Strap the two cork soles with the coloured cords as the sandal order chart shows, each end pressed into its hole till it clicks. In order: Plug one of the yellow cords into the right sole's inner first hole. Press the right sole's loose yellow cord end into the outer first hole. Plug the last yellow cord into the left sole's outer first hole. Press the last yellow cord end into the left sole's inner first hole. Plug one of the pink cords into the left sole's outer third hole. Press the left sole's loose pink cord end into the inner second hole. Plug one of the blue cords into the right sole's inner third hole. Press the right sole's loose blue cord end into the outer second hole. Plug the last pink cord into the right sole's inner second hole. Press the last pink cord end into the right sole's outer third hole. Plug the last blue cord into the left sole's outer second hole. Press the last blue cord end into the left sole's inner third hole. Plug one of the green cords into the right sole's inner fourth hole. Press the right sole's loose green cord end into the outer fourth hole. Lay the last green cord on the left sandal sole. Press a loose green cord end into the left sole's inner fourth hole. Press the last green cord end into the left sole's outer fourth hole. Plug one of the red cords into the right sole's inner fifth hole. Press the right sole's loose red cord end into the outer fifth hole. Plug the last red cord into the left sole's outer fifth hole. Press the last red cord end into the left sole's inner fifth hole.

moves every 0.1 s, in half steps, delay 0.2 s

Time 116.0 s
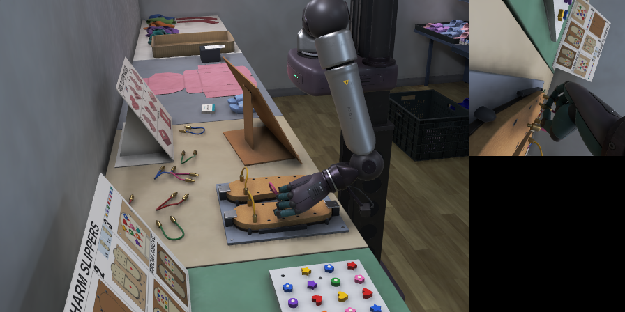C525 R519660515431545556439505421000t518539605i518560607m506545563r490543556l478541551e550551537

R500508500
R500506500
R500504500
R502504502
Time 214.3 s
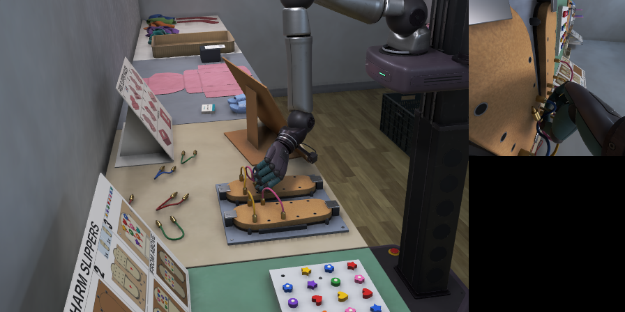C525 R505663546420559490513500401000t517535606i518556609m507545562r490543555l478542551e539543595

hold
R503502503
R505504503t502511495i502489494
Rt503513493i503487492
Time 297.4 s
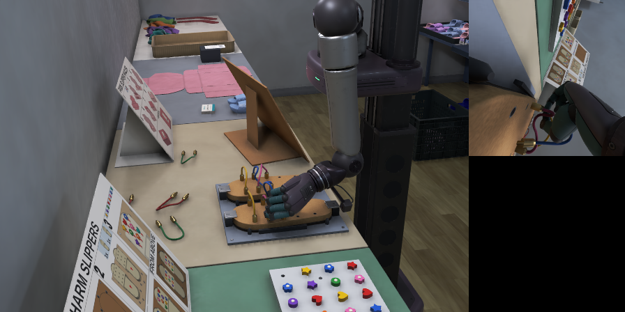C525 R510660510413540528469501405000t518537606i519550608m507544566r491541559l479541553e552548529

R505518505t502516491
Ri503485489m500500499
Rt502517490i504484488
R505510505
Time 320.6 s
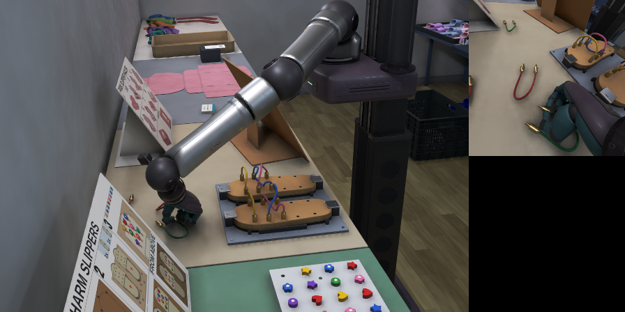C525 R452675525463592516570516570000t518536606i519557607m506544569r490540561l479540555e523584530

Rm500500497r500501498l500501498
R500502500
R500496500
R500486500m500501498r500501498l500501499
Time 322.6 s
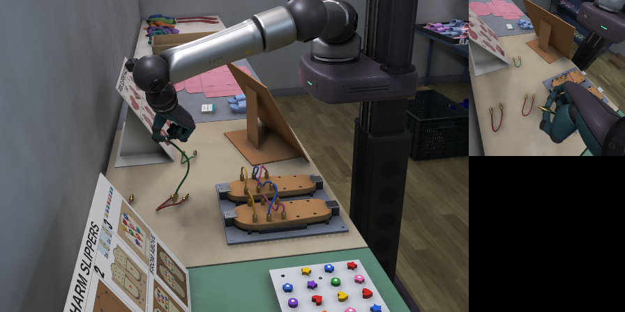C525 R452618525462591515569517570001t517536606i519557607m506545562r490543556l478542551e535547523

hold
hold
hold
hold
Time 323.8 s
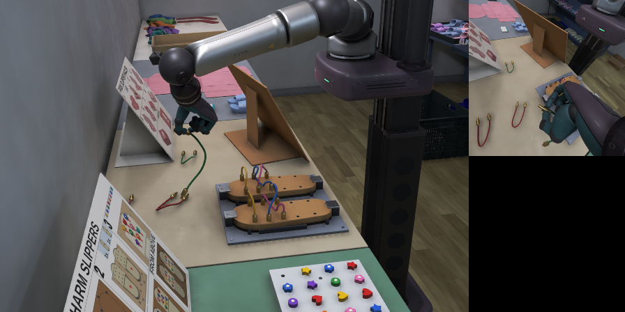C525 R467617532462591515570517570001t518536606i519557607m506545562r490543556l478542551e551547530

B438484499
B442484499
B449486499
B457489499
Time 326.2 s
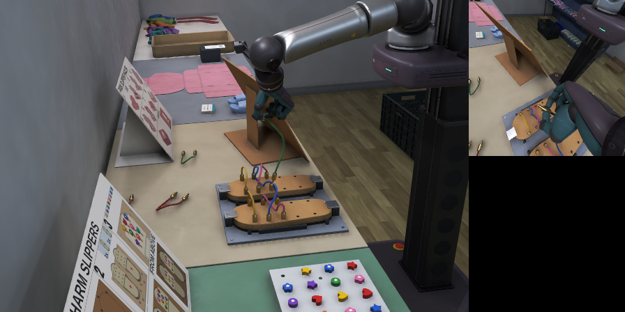C525 R511617551463591515570517569001t518536606i519557607m506545562r490543556l478542551e595547548

hold
hold
hold
hold
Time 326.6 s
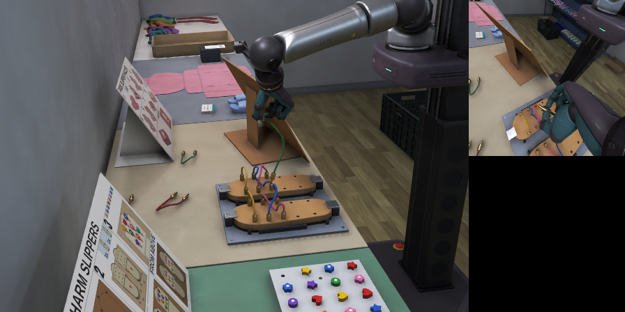C525 R511617551463591515570517569001t518536606i519557607m506545562r490543556l478542551e595547548

hold
R523496480484502498500
R543496462468506497500
R556504459453510498500
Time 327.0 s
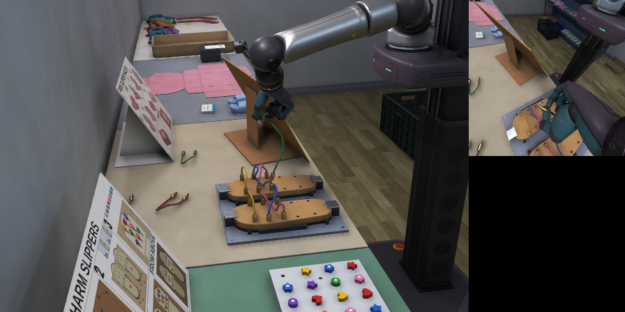C525 R512617550463591515570517569001t518536606i519557607m506545562r490543556l478542551e595546548

R557516474445512498500
R549524490440514501500t501508496i502492496
R541526501440514503500t501509495i502491495
R536524506439516505500t501511494i502489493
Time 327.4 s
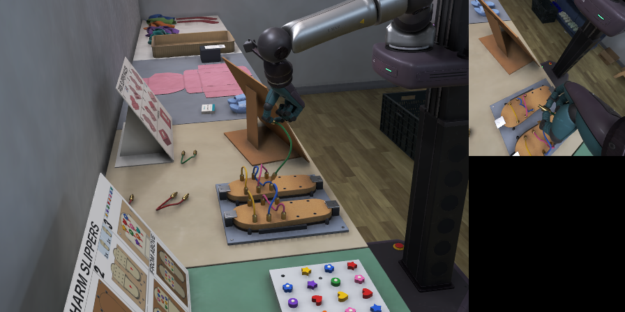C525 R519618544464593497573531561001t518536606i519557607m506545562r490543556l478542551e601538549

R531524509441518505500t501513493i501488492
R526522510441520507500t502514492i502486491
R524520511443522508500t502515491
R522518511443524506500t502517490i500484490
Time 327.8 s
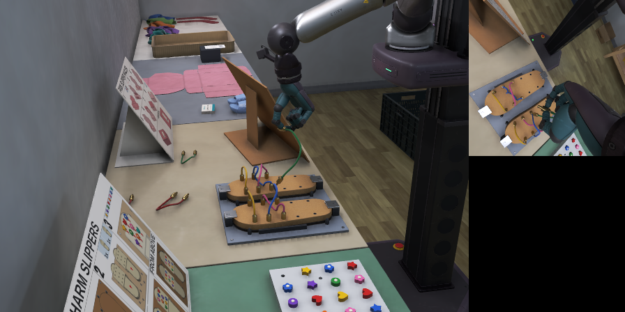C525 R525623543459584465577552536001t518536606i522557607m506545562r490543556l478542551e604523554

R522518511443526506500
R520516511446528504500e463468537
R518516512448532505500e462480533
R516514512451534501500e459490526
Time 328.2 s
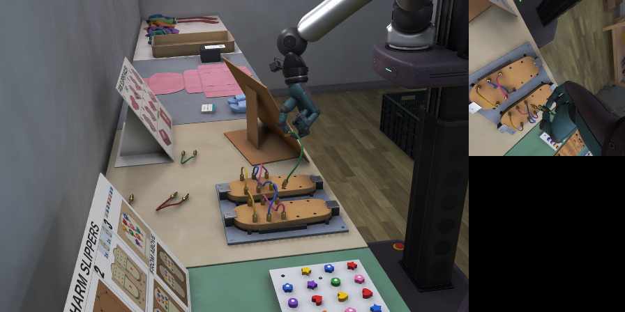C525 R528626543450568446578562506001t518536607i519557607m506545562r490543556l478542551e600515561

R516516512451536501500t502515491i503486491e456500521
R514514511453540500500t502517490i503485490
R514516511453542498500t502515491i503486491
R514514511456544494500t502515492i503487492
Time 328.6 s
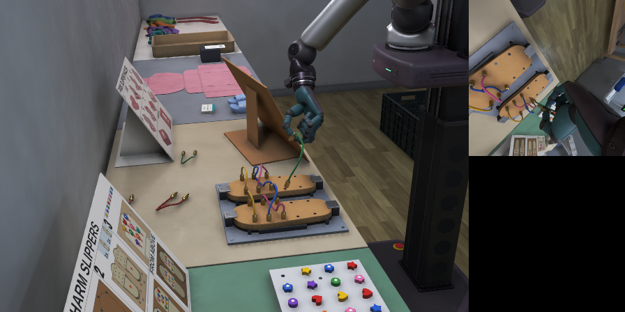C525 R531628544438550440575560472001t518535607i519557607m506545562r490543556l478542551e593514565

R514514511459546493500t501510495i502491495
R512512511461548489500t501508496i502493496
R511512513464548488500
R511512513466550486500
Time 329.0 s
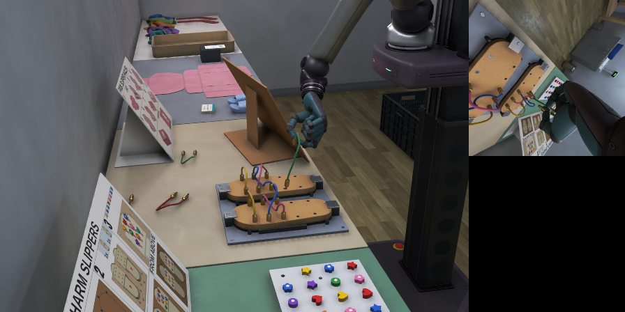C525 R532630546424538447565546440001t518535607i519557608m506545562r490543556l478542551e587517566

R511512513469550483500
R512514511472552479500
R512512511474552478500
R512514511477552476500
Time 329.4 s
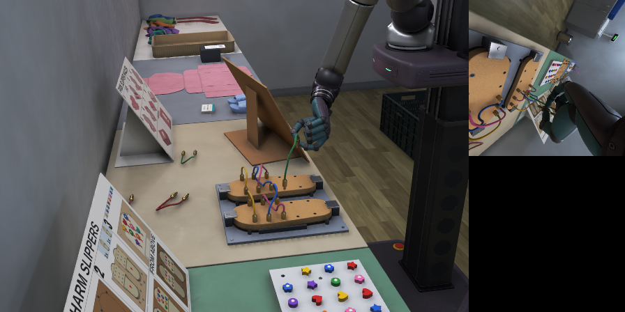C525 R533633548414537464547527416001t518535607i520557608m506545562r490543556l478542551e583520567

R511512513479550473500
R510512512482550469500
R510512512485550468500
R510512512487550466500
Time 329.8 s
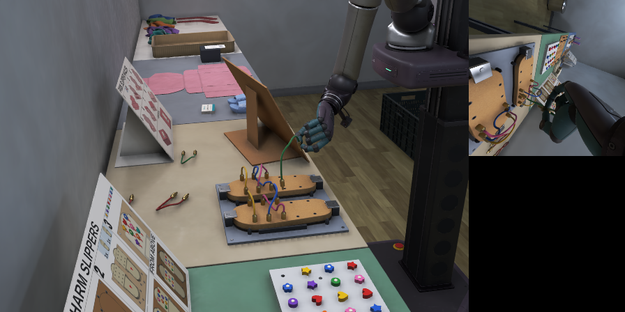C525 R535636551413546485522510403001t518535607i520557608m506545562r490543556l478542551e582520568

R509514514490548463500
R509514516490548461500
R509514516492544461500i500492495
R508510512494530472500t502510495i501490494
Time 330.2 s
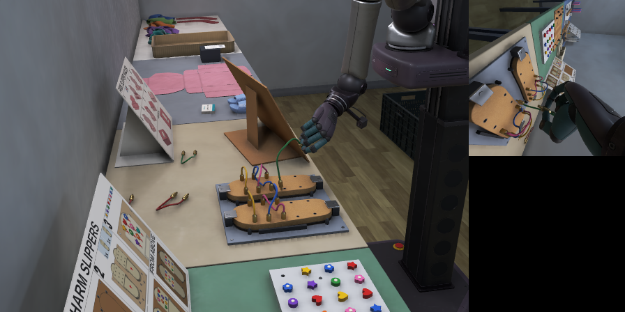C525 R536639553423563505494501400001t518535607i520557608m506545562r490543556l478542551e582515571

R505504507497516485500t502512494i502489493
Rt501508496i501493495
Ri498492495
Rt502508495
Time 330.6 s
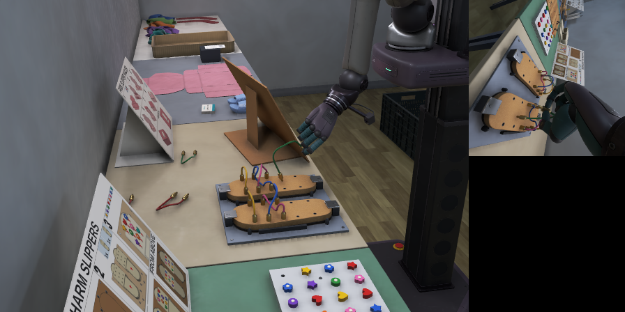C525 R538641555434574515478500402001t518535607i522557608m506545562r490543556l478542551e582513573

Ri499493496
hold
hold
R500498502
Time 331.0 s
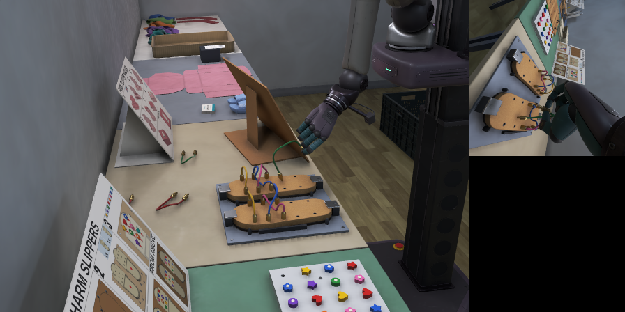C525 R538641555435574515477500403001t518535607i519557607m506545562r490543556l478542551e582513573

hold
hold
R511486507
R520474511
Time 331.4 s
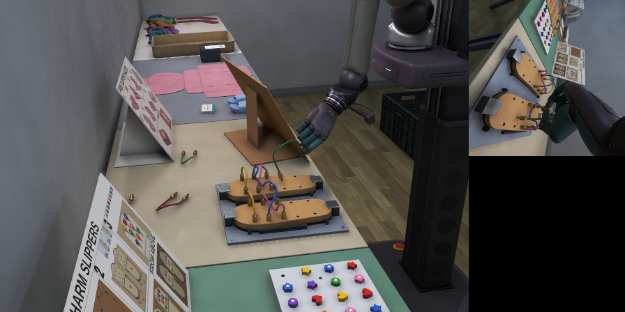C525 R537641555435574515477500403001t518535607i519557607m506545562r490543556l478542551e582513574

R533476516
R541490517
R532514513
R519534508
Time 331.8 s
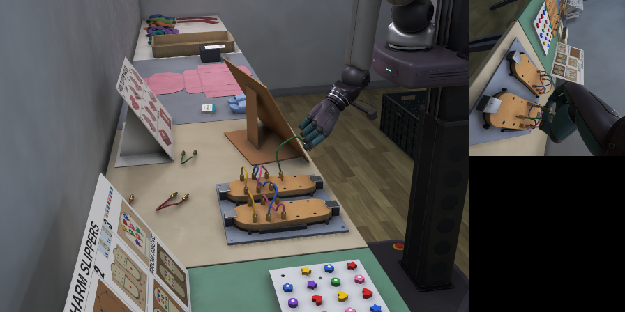C525 R541638557435574515478500403001t518535607i519557607m506545562r490543556l478542551e585510574

R500548502
R488554497
R473560494
R459566493
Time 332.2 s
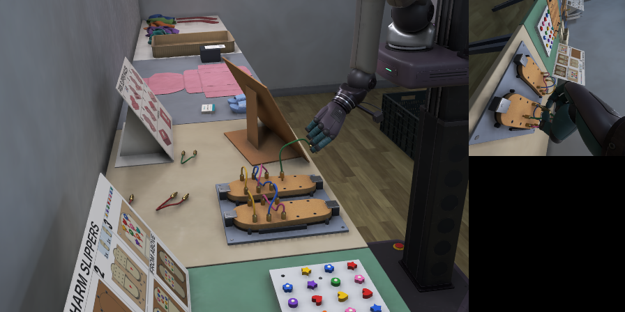C525 R544642558435574515477500403001t518535607i519557607m506545562r490543556l478542551e583514571

R439566490
R425562489t501509495
R415548487t502511494i502491495
R416534490t502513493i502490494
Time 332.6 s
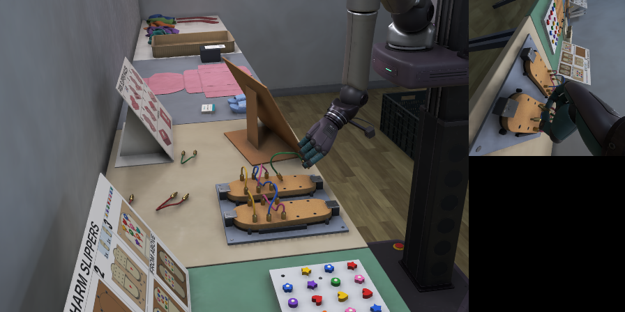C525 R535655556435574515477500403001t518535607i519557607m506545562r490543556l478542551e575528568

R440516493t502515492i503488493
R470506497t502516491i503487492
Rt502515491
R500498502t501510494i502491495
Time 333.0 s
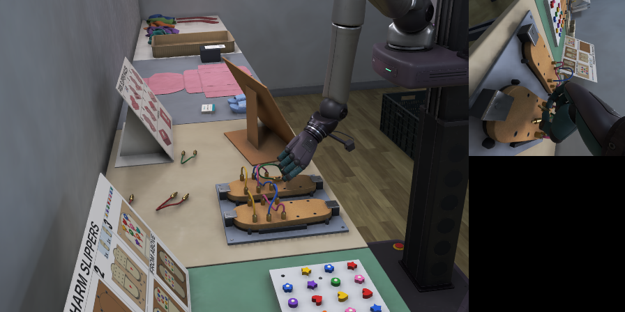C525 R523661554435574515477500403001t518535607i519557607m506545562r490543556l478542551e570532570

Rt501508496i502493497
hold
Ri501493496
hold
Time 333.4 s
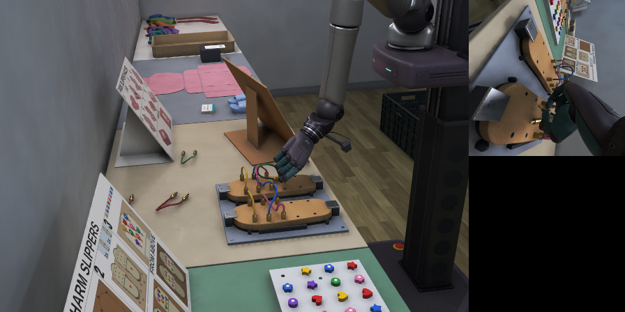C525 R522661554435574515477500403001t518535607i519557608m506545562r490543556l478542551e570533570

hold
hold
hold
hold
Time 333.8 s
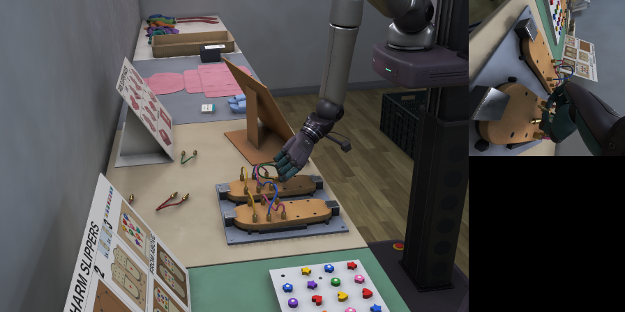C525 R522661554435574515477500403001t518535607i519557608m506545562r490543556l478542551e570533570

hold
hold
hold
R505500497503498513500
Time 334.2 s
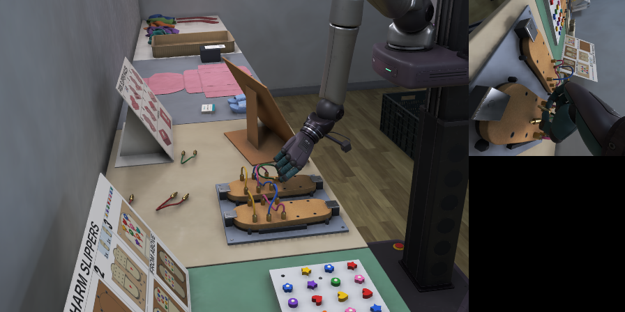C525 R522661554435574515477500403001t518535607i519557608m506545562r490543556l478542551e570533570

R506500493507498526500
R510502490510498537500
R508500490512500539500
R510502490511500541500t500509495
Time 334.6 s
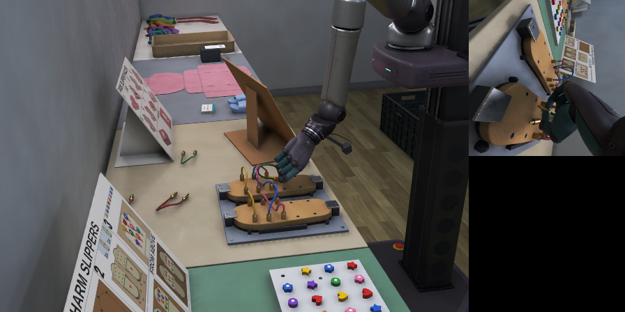C525 R522661553431570516478500402001t519535607i519557608m506545562r490543556l478542551e572535567

R508500490511500541500t500508496
R508502490511500541500t500509495
R508504490510500539500t500508496
R507508495508500528500
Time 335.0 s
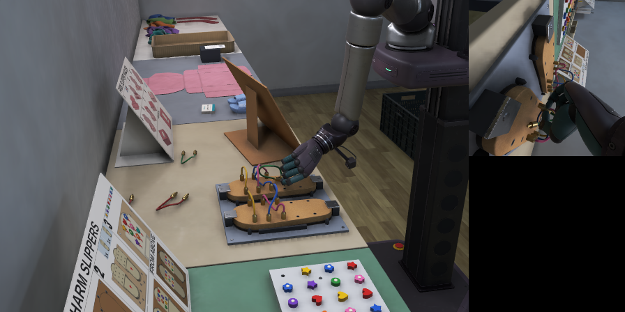C525 R523660551415549520478502402001t518535607i519557608m506545562r490543556l478542551e581546555

R504508499
R502506500
R502506502
R504504501
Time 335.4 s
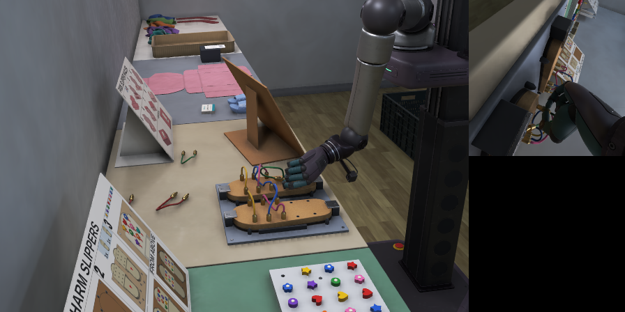C525 R524661550409535522478503403001t518535607i519557608m506545562r490543556l478542551e585553552

R504504501
R506502501
R505502503
R505502503
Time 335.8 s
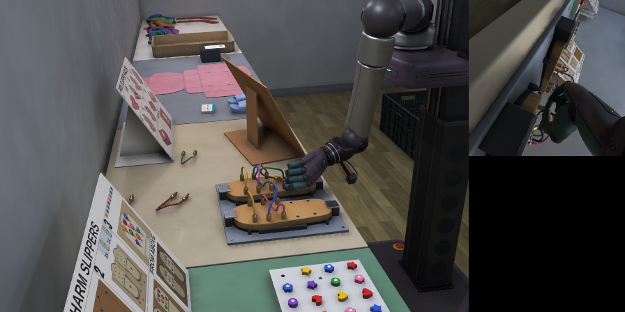C525 R524662550409534522478503403001t518535607i519557608m506545562r490543556l478542551e585554552

R506504501t501510495i502491495
Rt501512494i502490494
R506504501t502513492i503488492
R503504505t503515491i503487491
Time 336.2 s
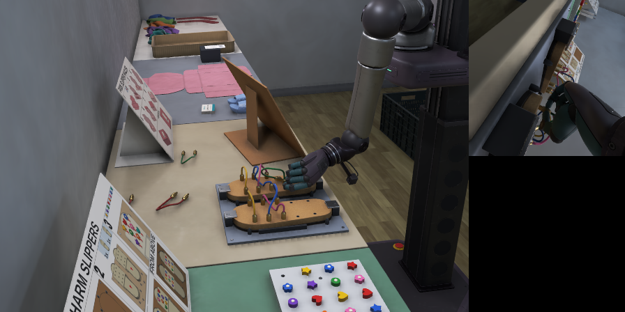C525 R524662550409534522478503403001t517535607i519557608m506545562r490543556l478542551e585555552

R501504506t503516490i503485490
R501504506t503517490
R503504505
Ri503484489
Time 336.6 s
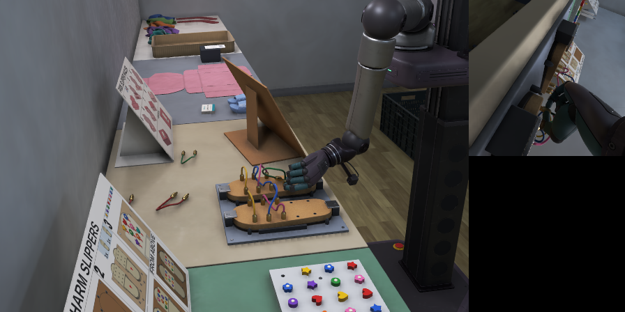C525 R524663550408534521478502402001t517535607i519557608m506545562r490543556l478542551e585555552

hold
hold
R503502505
hold
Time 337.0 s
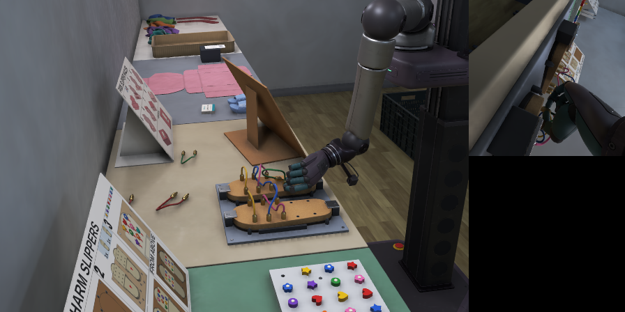C525 R524663550409534522478502402001t517536607i519557608m506545562r490543556l478542551e585555552

hold
Rt503519488i504482488
R503504505t503519487i504482487
Rt503520487
R505506505
R503506505
hold
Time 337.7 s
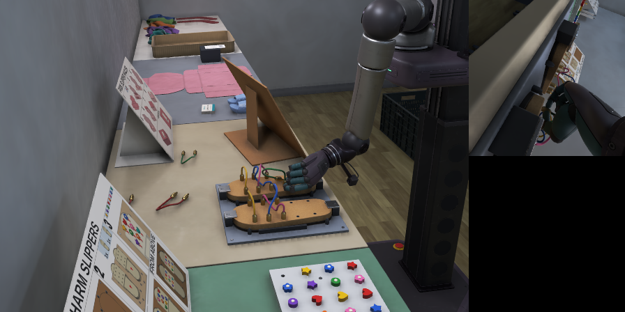C525 R524663550408534521478502402000t517536607i518557608m506545562r490543556l478542551e585555552

R503508505
hold
R503504505
R502502502t503515491i503486491
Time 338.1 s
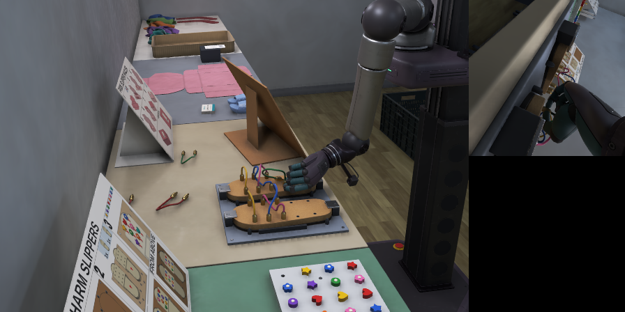C525 R524663550408534521478502402000t517536607i518557608m506545562r490543556l478542551e585556552

R502498502t501505497i501495497
R500496502t500499500i500501500
R495490503t500496500i499503500
R489482502t500495501i499505500
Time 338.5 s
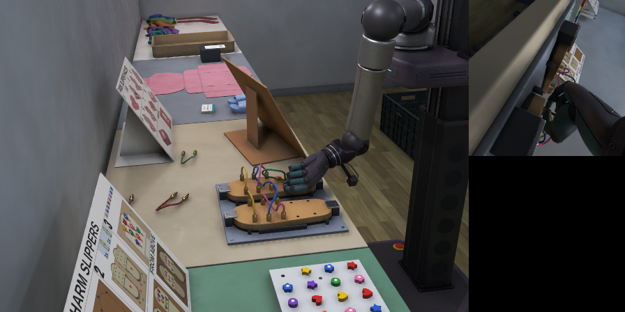C525 R524663550409534522478502403001t517536607i519557608m506545562r490543556l478542551e585556552

R489474502t500496500
R496474501m500499502r500499502l500499501
R500480502m500498506r500498504l501498503
Rt501500500m500498507r500497505l501498506
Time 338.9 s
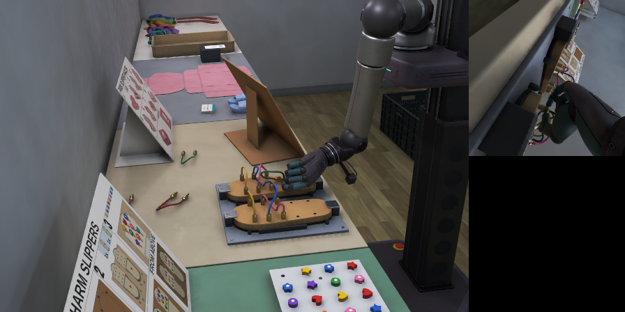C525 R523661550409534522478503402008t517531607i518562608m506545562r490543556l478542551e585552552

Rm500499507r500499506l500499504
Rt501505500i501495500m500500507r500499507l500499506
Rr500500505
Ri501495500
